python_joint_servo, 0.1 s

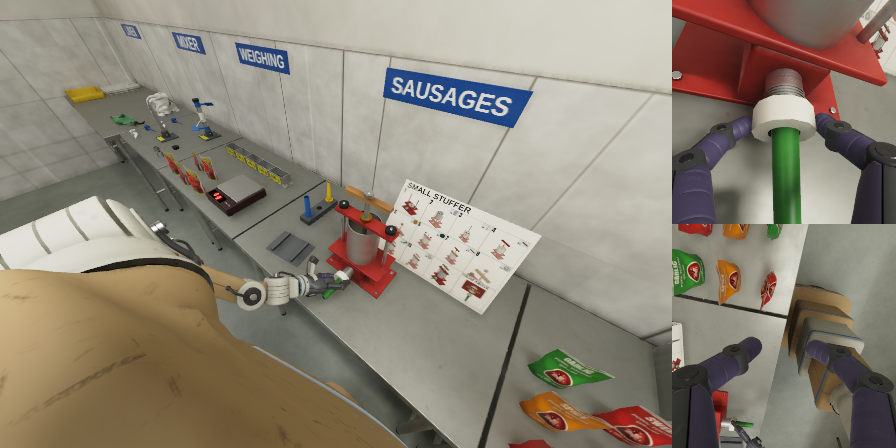R joints 146 44 -128 131 -69 32 -19, 292 -302 407, -1 0 -100, -99 -16 1, 38, tips 0 -27 146, 0 27 147. L joints 2 50 -63 91 26 -10 168, 388 304 64, 81 -26 -52, -1 -90 43, 48, tips 0 32 146, 0 -32 146. Torso joints 659. Base. Head 40 45. Camera 75 53 731, 54 46 -71, 65 -76 0
right.servo_j([2.551, 0.762, -2.238, 2.282, -1.199, 0.557, -0.339])
right.gripper.move(0.038)
right.move_thumb(0.000, -0.027, 0.146)
right.move_index(0.000, 0.027, 0.147)
left.servo_j([0.037, 0.866, -1.095, 1.581, 0.462, -0.171, 2.925])
left.gripper.move(0.048)
left.move_thumb(0.000, 0.032, 0.146)
left.move_index(0.000, -0.032, 0.146)
torso.move(0.659)
base.move(0.000, 0.000, 0.000)
head.move(0.706, 0.787)

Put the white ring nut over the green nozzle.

left.servo_j([0.051, 0.861, -1.089, 1.573, 0.444, -0.173, 2.931])
left.gripper.move(0.033)
left.move_thumb(0.000, 0.018, 0.143)
left.move_index(0.000, -0.011, 0.141)
head.move(0.706, 0.788)
